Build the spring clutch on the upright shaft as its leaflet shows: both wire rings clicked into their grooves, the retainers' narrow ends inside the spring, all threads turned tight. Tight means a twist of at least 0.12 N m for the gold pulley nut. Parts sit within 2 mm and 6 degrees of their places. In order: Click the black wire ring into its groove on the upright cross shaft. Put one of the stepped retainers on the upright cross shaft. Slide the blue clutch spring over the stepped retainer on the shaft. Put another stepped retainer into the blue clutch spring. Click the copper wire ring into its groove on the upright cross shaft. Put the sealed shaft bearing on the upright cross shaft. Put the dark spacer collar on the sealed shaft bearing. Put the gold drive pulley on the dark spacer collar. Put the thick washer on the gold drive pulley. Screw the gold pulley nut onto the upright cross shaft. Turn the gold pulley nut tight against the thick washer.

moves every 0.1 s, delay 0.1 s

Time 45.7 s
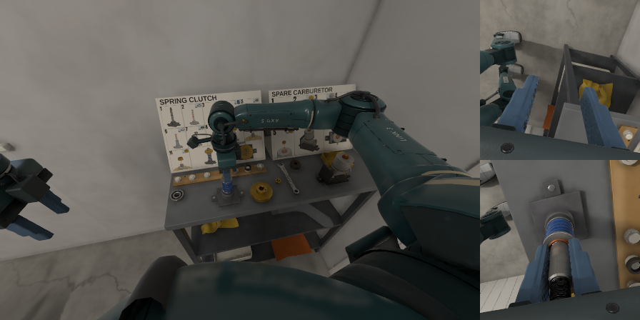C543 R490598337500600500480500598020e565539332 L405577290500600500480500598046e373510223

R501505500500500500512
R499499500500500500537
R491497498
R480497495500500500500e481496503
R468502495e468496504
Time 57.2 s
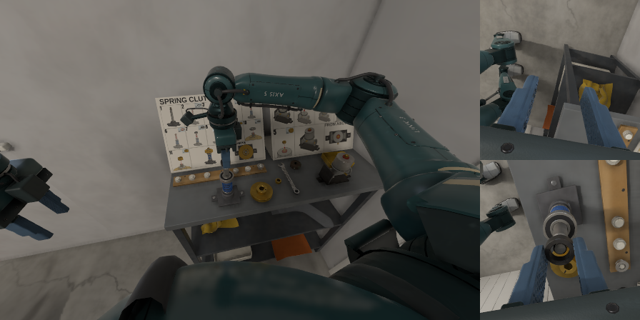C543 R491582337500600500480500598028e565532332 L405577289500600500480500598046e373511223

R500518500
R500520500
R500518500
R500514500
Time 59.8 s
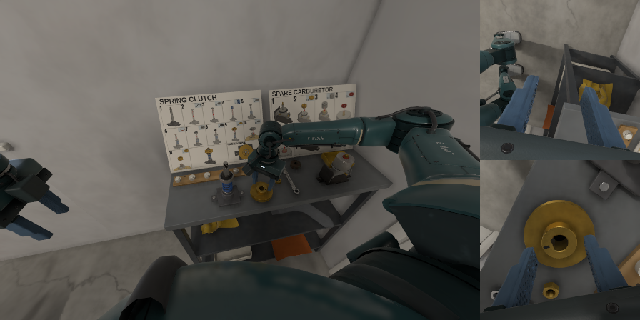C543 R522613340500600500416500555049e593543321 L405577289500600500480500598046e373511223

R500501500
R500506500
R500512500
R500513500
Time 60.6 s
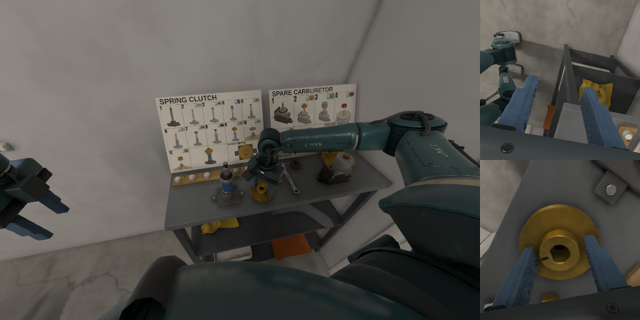C543 R522619340500600500416500555049e592545321 L405577289500600500480500598046e373511223

R500500499500500500475
hold
R500500500
hold
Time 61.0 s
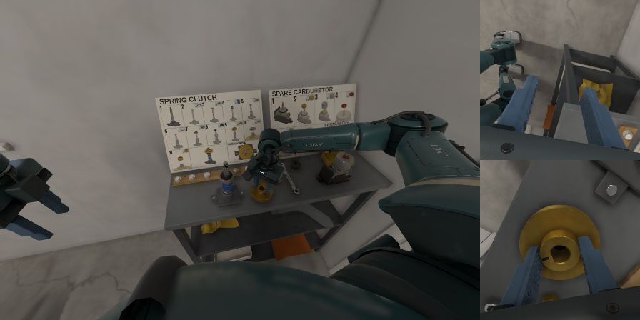C543 R522619340500600500416500555038e592546321 L405577289500600500480500598046e373511223

hold
hold
R500490500500502500500
R500478500500504500500
R499466500501509500500
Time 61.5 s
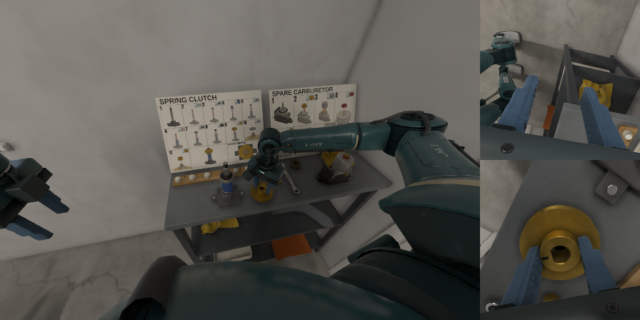C543 R522615340500600500418500557038e593544321 L405577289500600500480500598046e373511223

R498458500500514500500
R497456500500516500500
R495457499500516500500e499483502
R492459498500516500500e494484505
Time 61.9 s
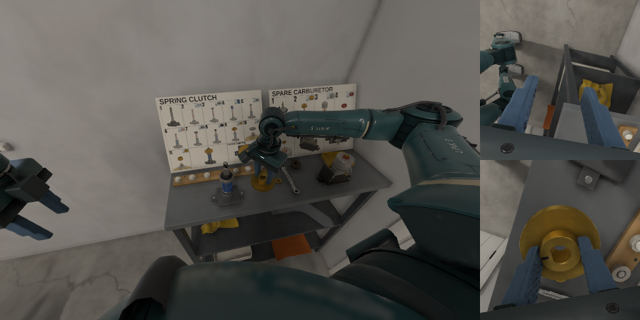C543 R520597340500600500433500575038e593538321 L405577289500600500480500598046e373511223

R488459498500516500500e490484506 Le500499499
R483461498500516500500e486484508
R478464498500516500500
R472470497500517500500
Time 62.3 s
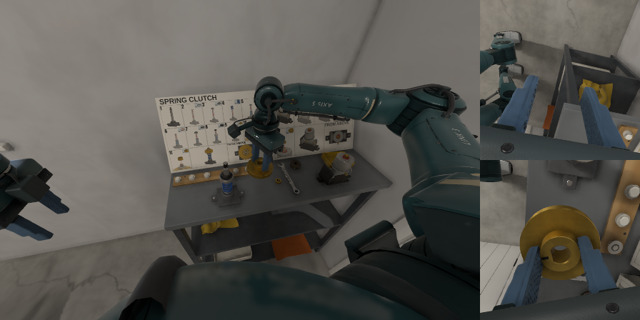C543 R513580339501600500454500589038e586531325 L405577289500600500480500598046e373510223

R466476496500517501500
R462485495500516501500
R461492495500515500500
R467498496500513500500
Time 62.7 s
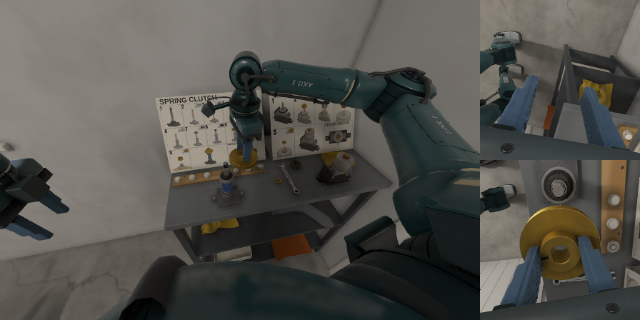C543 R499573338500600500475500597038e571527330 L405577289500600500480500598046e373510223

R475501497500510500500
R487502498500506501500
hold
R500499500
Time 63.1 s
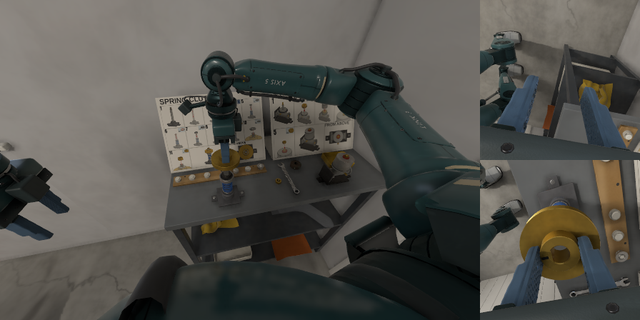C543 R491574337500600500487500599038e565527331 L405577289500600500480500598046e373510223

hold
R500500500
R500509500500499500500
R500518500500498500500
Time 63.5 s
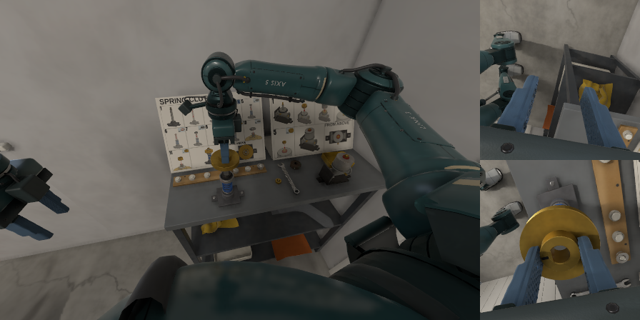C543 R490577337500600500486500599038e565528332 L405577289500600500480500598046e373510223

R500520500
R499518500e501504500
R500516499
R500514500
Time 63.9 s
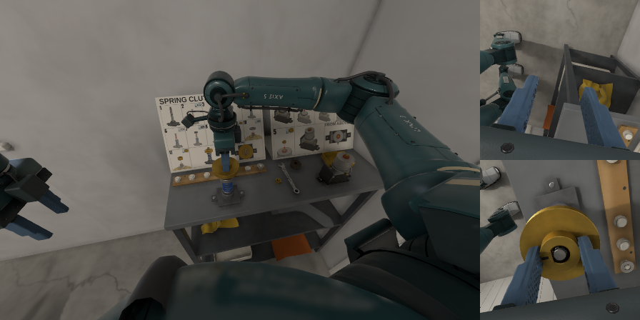C543 R490584337500600500485500599038e565531332 L405576289500600500480500598046e373510223

R500509500
R500505500500500500510
R500502500500500500509
hold
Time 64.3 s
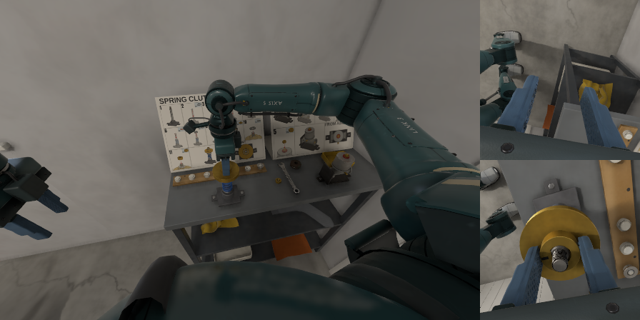C543 R490587337500600500485500599047e566532332 L405576289500600500480500598046e373510223

hold
hold
hold
R508495501
R518491504
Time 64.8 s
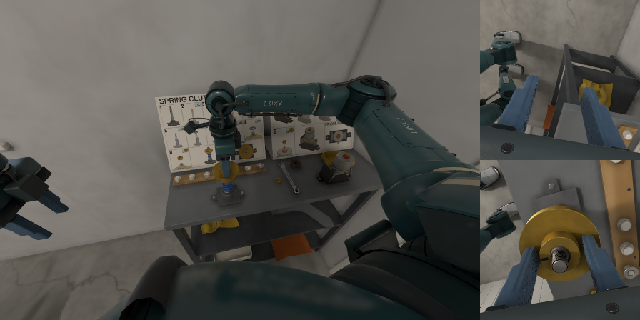C543 R492586337500600500485500599047e567532332 L405576289500600500480500598046e373510223

R528492510500499500500
R533498517500499500493
R532509524500499500500
R528520529500499499500
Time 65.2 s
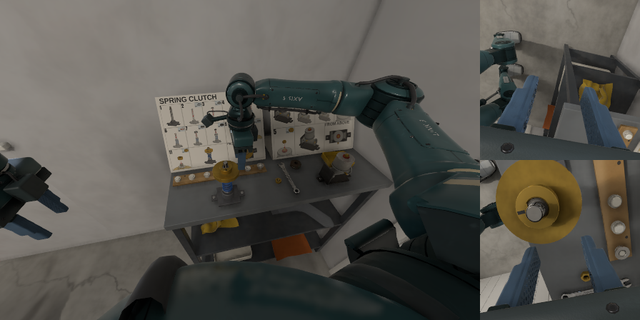C543 R505586344499600500484500599040e578533328 L405576289500600500480500598046e373510223

R524527531500499499500
R521530531
R519531530501499500500
R519531530501498500500
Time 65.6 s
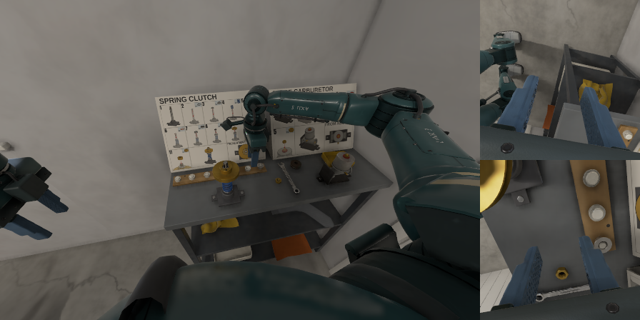C543 R516600359500600500482500598040e583538327 L405576289500600500480500598046e373510223

R519531530
R518529529500499500500e498508500
R514523524
R510517516501499500500
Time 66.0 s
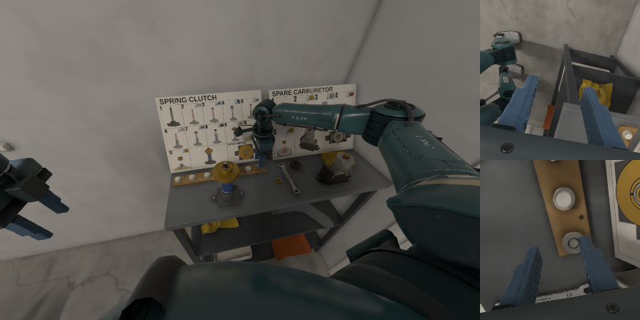C543 R522612369500600499481501598040e582543326 L405577289500600500480500598046e373510223

R505509508
R501502503
hold
hold
hold
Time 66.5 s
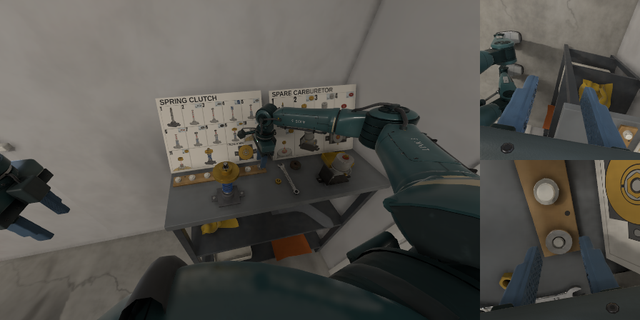C543 R524614372500600500480500598040e582544327 L405577289500600500480500598046e373510223

R500505500
R499510499
R499512499
R500509500
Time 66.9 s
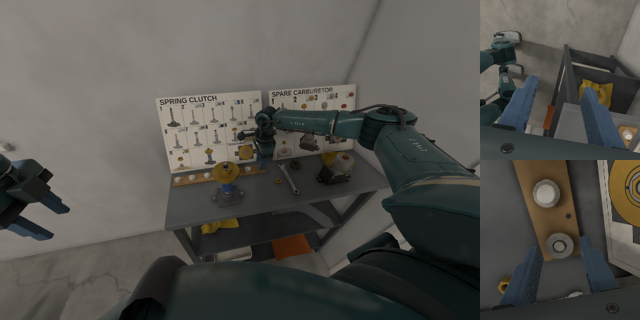C543 R523618371500600500480500598040e581546327 L405577289500600500480500598046e373510223

R500505500
hold
hold
R500500500500500500475
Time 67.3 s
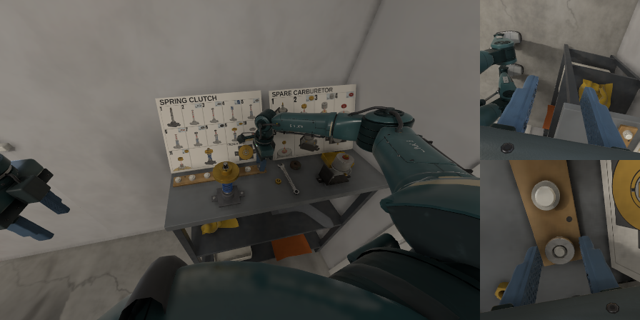C543 R523619371500600500480500598040e581546327 L405577289500600500480500598046e373510223

hold
hold
hold
hold
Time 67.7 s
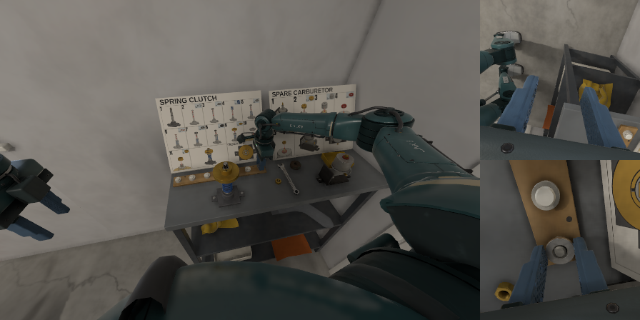C543 R523619371500600500480500598028e581546327 L405577289500600500480500598046e373510223

hold
R500488500
R498475498
R493464493
R488458486
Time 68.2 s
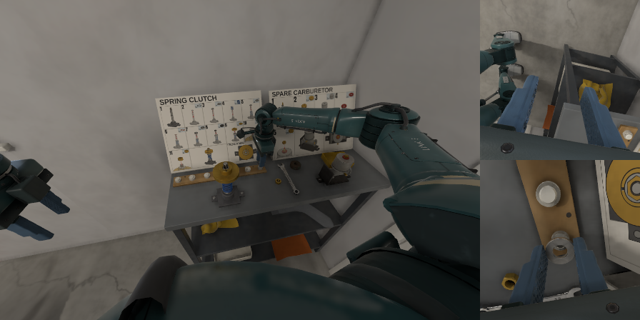C543 R522609370500600501480499598028e582543327 L405577289500600500480500598046e373510223

R483456481
R479459477
R476462474499500500500
R474465472e489484504
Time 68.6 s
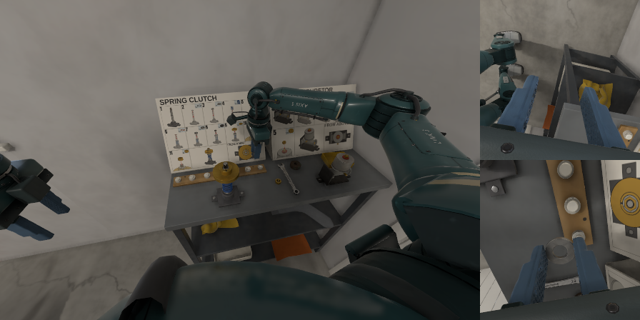C543 R512589359500600500480500598028e581536327 L405577289500600500480500598046e373510223

R471469469e485484505
R470473467e480487506
R468480466e478489506
R467487466
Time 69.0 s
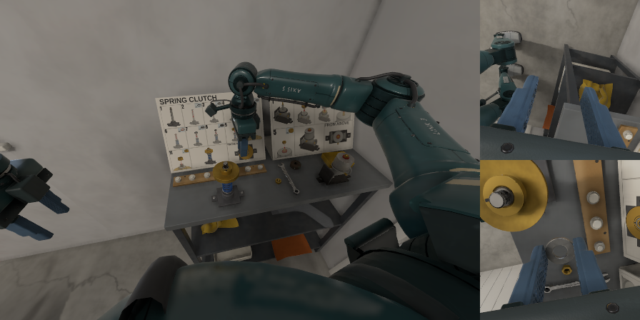C543 R498578345500600500480500598028e573530330 L405577289500600500480500598046e373510223

R472496471
R480501479
R490502489
R497501496
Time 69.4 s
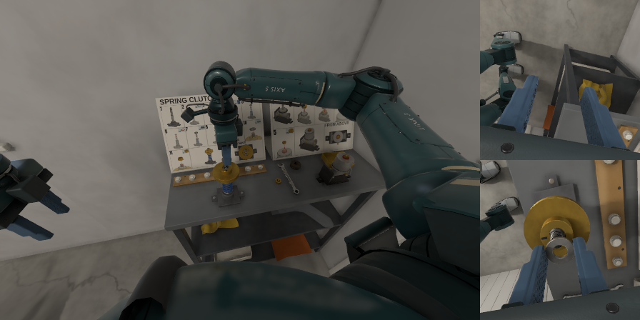C543 R491578337500600500480500598028e565529332 L405577289500600500480500598046e373510223

hold
hold
R500506501
R500512501
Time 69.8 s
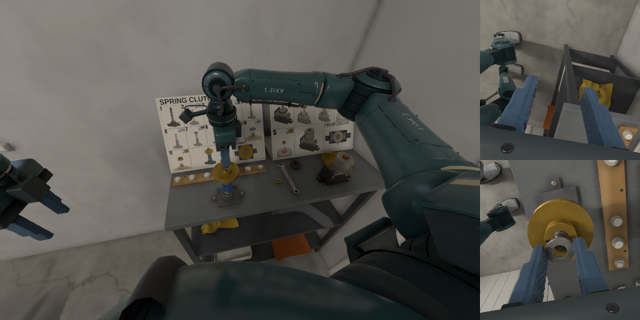C543 R490579337500600500480500598028e565529332 L405577289500600500480500598046e373510223

R501514501
R501512500
R500509500
R500505500500500500510
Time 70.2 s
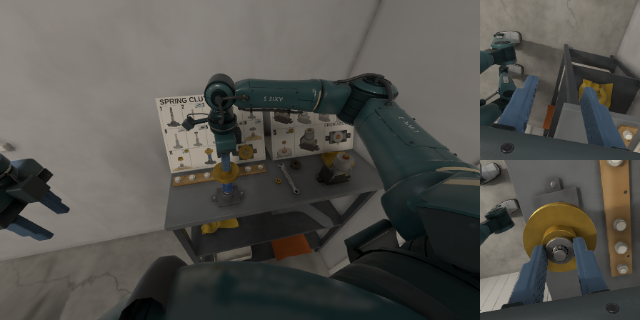C543 R490585337500600500480500598028e565532332 L405577289500600500480500598046e373510223

R500502500500500500500
hold
hold
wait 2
R510499502
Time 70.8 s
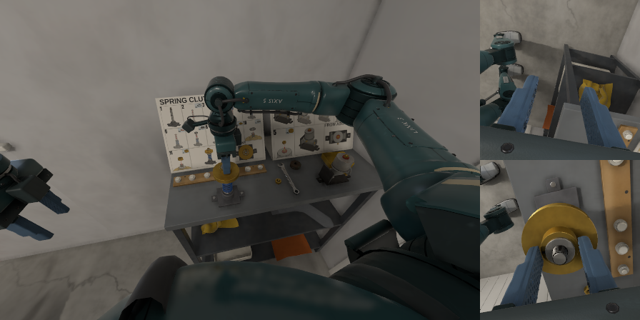C543 R490585337500600500480500598038e565532332 L405577289500600500480500598046e373510223

R521499505500499500500
R532504509500493500500
R539512511500487500497
R540521512500482500500
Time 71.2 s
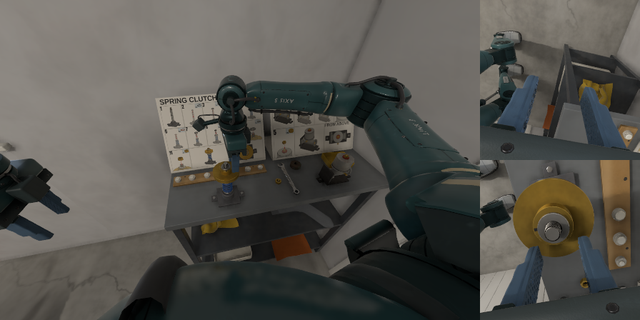C543 R501586340500600500473500596038e578534329 L405577289500600500480500598046e373510223

R538526513500480500500
R536529514500479500500
R535530514500479500500e526508486
R535531514501479499500e524505486
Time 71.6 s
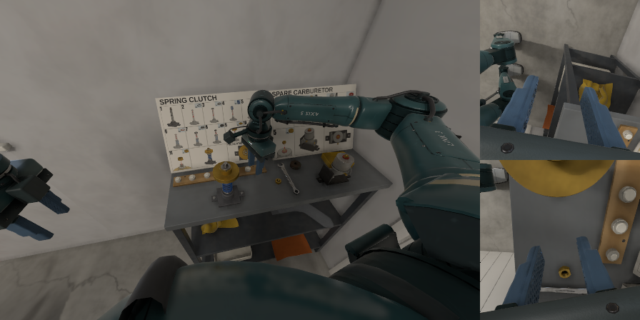C543 R520599346499600499442500581035e591538322 L405577289500600500480500598046e373510223

R535531513501479499500
R534530513500479500500
R533528513500480500500
R527523510501484500500
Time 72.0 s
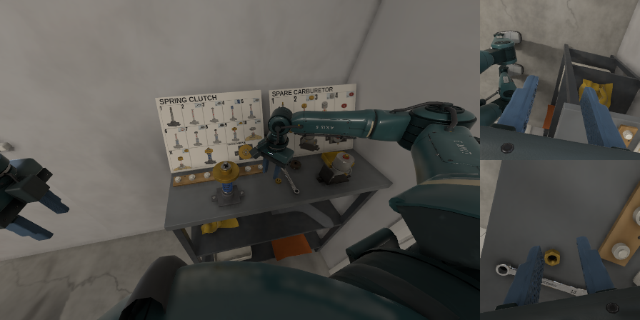C543 R533611351500600500422500562035e599541316 L405577289500600500480500598046e373510223

R519516507501488500500
R510509504
R503503501500498500500
R500500500
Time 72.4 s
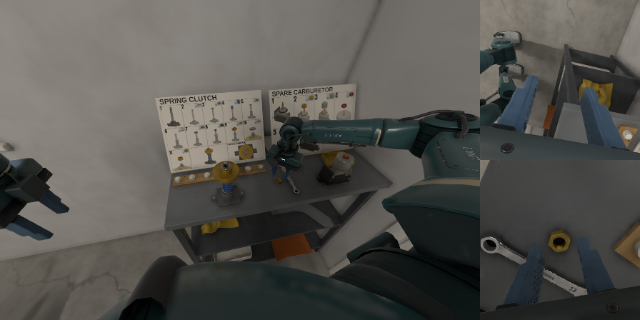C543 R540617353500600500413500550035e602542314 L405577289500600500480500598046e373510223

hold
hold
hold
R499506500
R499512499
